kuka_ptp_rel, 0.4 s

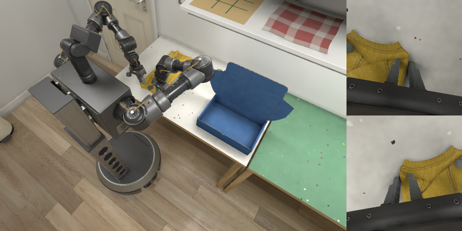R joints 102 18 -112 126 -56 -4 13, 396 -71 17, -1 23 -97, -4 97 23, 19. L joints 103 19 -114 129 -54 -6 19, 389 80 18, 1 -23 -97, -4 97 -23, 20. Torso joints 608. Base. Camera -158 -668 1060, 39 33 -86, 64 -77 -1

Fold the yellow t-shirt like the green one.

R: PTP_REL {A1 -1.06, A2 2.01, A3 0.41, A4 0.66, A5 1.64, A6 -1.38, A7 -1.71}
R: GRIP(11.6)
L: PTP_REL {A1 -0.83, A2 1.55, A3 0.34, A4 0.31, A5 1.22, A6 -0.99, A7 -1.52}
L: GRIP(11.8)
